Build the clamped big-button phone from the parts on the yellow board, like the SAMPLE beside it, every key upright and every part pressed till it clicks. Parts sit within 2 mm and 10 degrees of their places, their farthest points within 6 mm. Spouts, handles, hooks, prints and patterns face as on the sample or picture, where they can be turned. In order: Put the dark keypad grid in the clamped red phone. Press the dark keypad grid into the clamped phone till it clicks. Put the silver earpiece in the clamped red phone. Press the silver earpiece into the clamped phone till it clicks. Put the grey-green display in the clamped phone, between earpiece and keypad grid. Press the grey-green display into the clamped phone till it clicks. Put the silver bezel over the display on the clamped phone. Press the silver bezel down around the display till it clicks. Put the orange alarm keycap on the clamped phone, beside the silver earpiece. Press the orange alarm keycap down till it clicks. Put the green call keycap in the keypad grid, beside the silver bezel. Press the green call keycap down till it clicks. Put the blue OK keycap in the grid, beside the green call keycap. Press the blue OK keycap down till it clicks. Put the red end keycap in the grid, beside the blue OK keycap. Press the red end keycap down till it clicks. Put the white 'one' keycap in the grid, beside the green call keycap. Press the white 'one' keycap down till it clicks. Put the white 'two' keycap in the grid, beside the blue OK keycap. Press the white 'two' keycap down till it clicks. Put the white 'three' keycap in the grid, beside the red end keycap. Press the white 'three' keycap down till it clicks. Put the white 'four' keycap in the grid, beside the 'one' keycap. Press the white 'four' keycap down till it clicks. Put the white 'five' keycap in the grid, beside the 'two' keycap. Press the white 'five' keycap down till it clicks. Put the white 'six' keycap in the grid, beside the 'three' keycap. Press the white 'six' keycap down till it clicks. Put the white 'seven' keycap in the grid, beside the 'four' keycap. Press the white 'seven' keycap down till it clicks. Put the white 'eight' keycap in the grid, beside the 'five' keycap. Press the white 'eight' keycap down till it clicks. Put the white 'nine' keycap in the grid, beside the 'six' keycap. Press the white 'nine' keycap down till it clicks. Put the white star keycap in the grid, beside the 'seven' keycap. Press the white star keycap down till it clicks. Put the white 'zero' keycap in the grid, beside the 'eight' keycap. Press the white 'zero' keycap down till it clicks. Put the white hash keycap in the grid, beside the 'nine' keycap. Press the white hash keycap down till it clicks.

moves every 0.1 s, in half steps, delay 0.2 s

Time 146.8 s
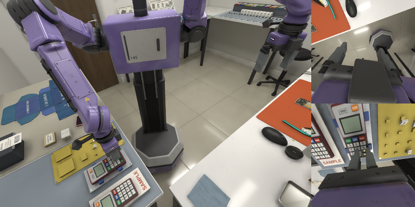C542 R453632322500600499442501581020e418515366 L609578378500600500401500489094e537490407

hold
hold
R498540501506500499500
hold
hold
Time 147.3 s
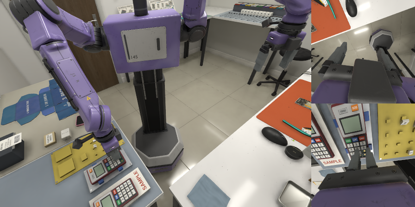C542 R453632322500600497442502581020e419515366 L609578379500600500401500489094e537490407

R498522501
R498492501
R487476506502500504500
R469470518496502511500
R442470535488504517500
R413480554486508520500e523438547
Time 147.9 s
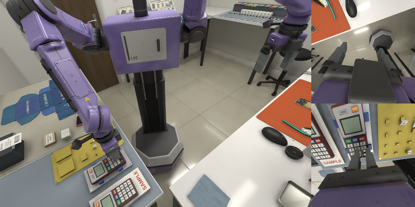C542 R451631322498600499442500581020e418513368 L609579377500600500401500489094e537491407

R393492564484510521500e529440550
R386498563486510522500e540446549
R398510555486508522500
R421520543486506522500
R449528532489504519500
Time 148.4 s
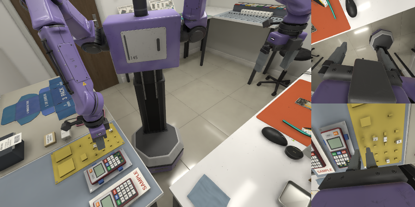C542 R432628333484598489447501585020e424501377 L609578378500600500401500489094e537490407

R471528519
R487522509
hold
hold
hold
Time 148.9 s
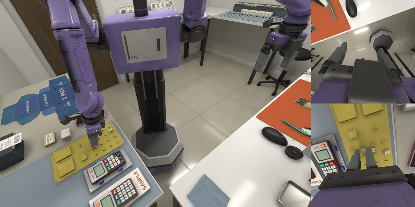C542 R425633337476596484448501586020e436503378 L609578378500600500401500489094e537490407

hold
hold
R502508499
R500518500
R500524500
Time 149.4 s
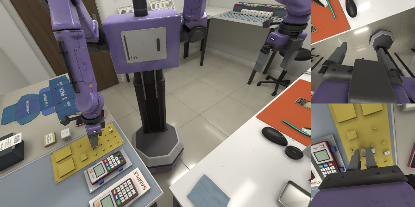C542 R425633337475596484448501585020e436503377 L609578378500600500401500489094e537490407

R500524500
R500516500
R500510500
hold
hold
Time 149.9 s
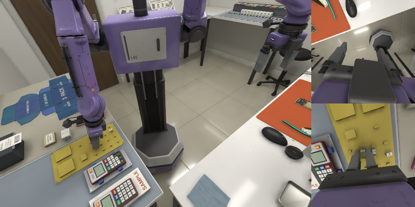C542 R425637337475596485448501586020e439506375 L609578378500600500401500489094e537490407

hold
R500500500498500501490
hold
hold
hold
R500500500500500500496
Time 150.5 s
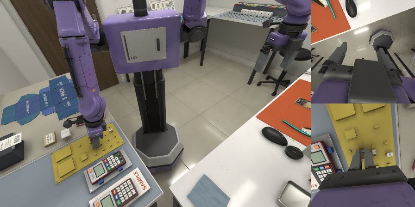C542 R425637337475596484448501585014e440506375 L609578378500600500401500489094e537490407

R500500500500500500505
hold
R500500500
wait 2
R498478501
R497460499502500499500
R495456494508500489500
R492468488515498477500
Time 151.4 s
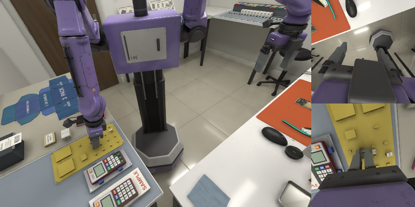C542 R425635337475595484448501586014e438504377 L609578378500600500401500489094e537490407

R485484478520496468500
R476494469523494464500
R471500463524494463500
R469502460524492463500
R472500460523492464500
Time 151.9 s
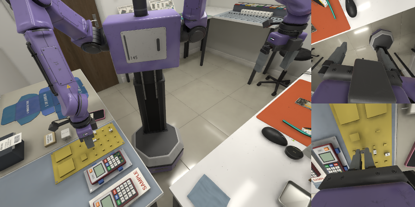C542 R422631333494600496446500584014e405506376 L608578378500600500401500489094e537490407

R472502465523494464500
R478508473523494464500
R483516479523496466500
R489520487517498476500
R495522494
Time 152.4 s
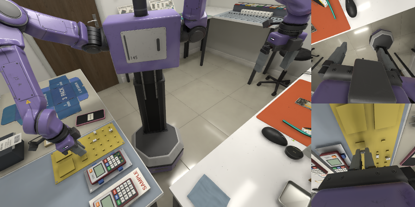C542 R417632326518597513442500582014e383521376 L609578378500600500401500489094e537490407

R499518498
R500516500
R500510500
R500508500
hold
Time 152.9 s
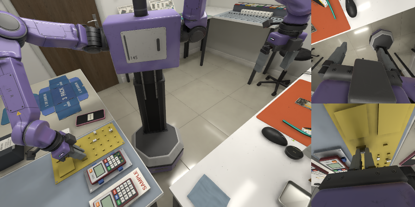C542 R416636326524596517442500582014e381526374 L609578378500600500401500489094e537490407

R500502500500500500510
R500502500500500500507
hold
hold
hold
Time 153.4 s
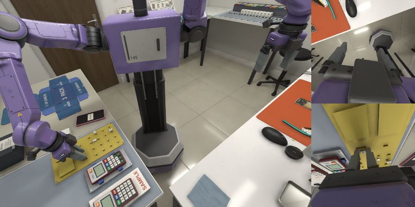C542 R416636325524596517442500582021e381527374 L609578378500600500401500489094e537490407

hold
R500484500
R500470500
R500470500493500508500
R500480500488500517500
R500492500483498524500e542450499
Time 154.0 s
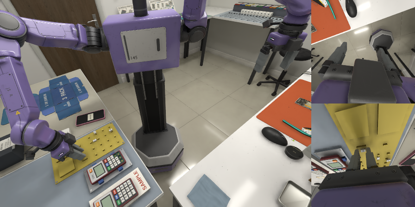C542 R416633325523596516442500582021e381525375 L609578378500600500401500489094e537490407

R500496500481500529500e554448496
R502498499479500530500
R500500500480500528500
R500506500486500520500
R500512500
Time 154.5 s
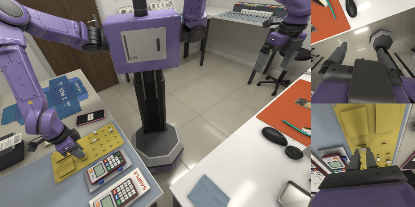C542 R416632325505600504442500582021e390515375 L609578378500600500401500489094e537490407

R500512500
R500508500
hold
hold
hold
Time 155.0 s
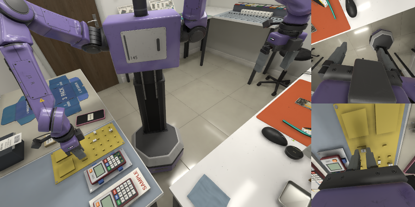C542 R416634325500600500442500582021e394514374 L609578378500600500401500489094e537490407

R500508500
R498516501500502500500
R498520501
R498516501
R500508500
hold
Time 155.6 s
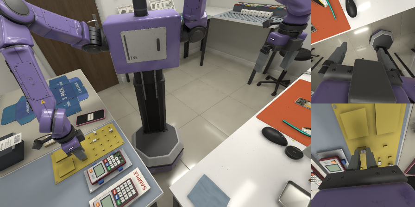C542 R416636326500600500443500582021e395515373 L609578378500600500401500489094e537490407

hold
R500500500500500500489
hold
hold
hold
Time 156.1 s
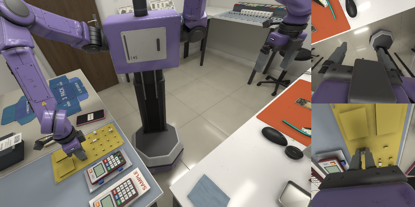C542 R416637325500600500443500582014e395515372 L609578378500600500401500489094e537490407

hold
R500500500500500500496
R500500500500500500505
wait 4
R500486500
R503472501
R517458498
R537454498
R564460495e538476501
R590470493
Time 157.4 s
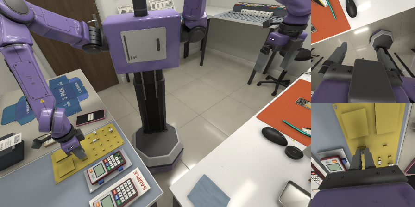C542 R417632325500600500443500582014e395512374 L608578378500600500401500489094e537490407

R612482492500498500500
R624492490
R623498491
R610500493
R587506495
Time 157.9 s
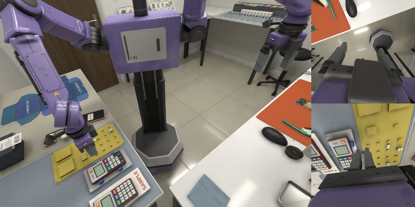C542 R436627324500600500442500582014e408511371 L609578378500600500401500489094e537490407

R563512496
R538518497
R520520499
R509514500
hold
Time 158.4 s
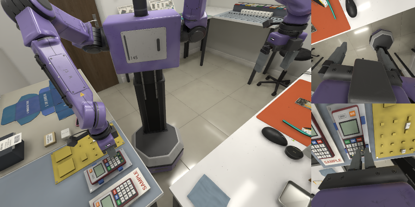C542 R451629323500600500442500582014e416514367 L609578378500600500401500489094e537490407

hold
hold
R500504500
R499508498
R499510498
R498510501
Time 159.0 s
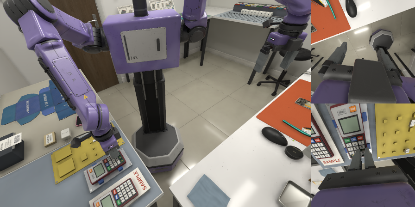C542 R452631323500600500442500582014e416514367 L609578378500600500401500489094e537490407

R498508501
hold
hold
hold
hold
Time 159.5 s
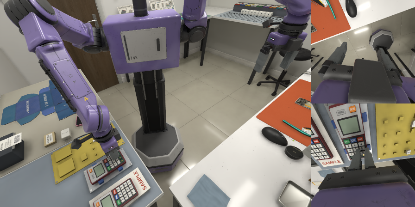C542 R452632323500600500442500582014e416515366 L609578378500600500401500489094e537490407

R500500500
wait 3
R500500500500500500510
R500500500500500500506
hold
hold
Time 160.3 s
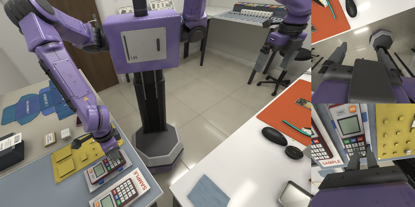C542 R452632322500600500442500582020e416515366 L609578378500600500401500489094e537490407

R500498500
R500492500
R498488505
R490490516
R485498523
R486512518
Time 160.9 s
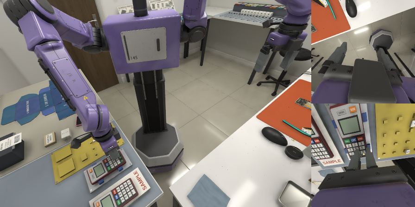C542 R452631323500600500442500582020e416514367 L609578378500600500401500489094e537490407

R492524511
R496536502
R498540501
R498542501
hold
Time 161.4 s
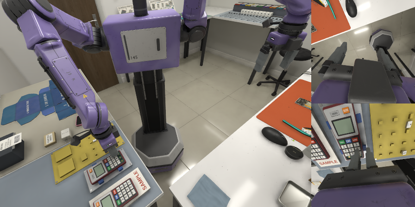C542 R450632325500600498442502582019e415514367 L609578379500600500401500489094e537490407

hold
hold
hold
R498510501
R495484503507498501496
R485474510504500504500
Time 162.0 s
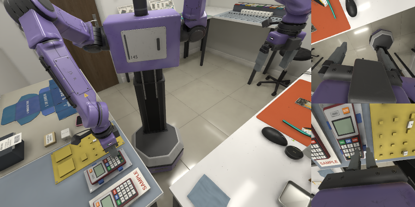C542 R450632325500600497442503582020e415514367 L609578379500600500401500489094e537490407

R469468519499502507500
R447474537495504512500
R425484552491504513500e503452538
R407496559491504513500e505450542
R399500561491506513500
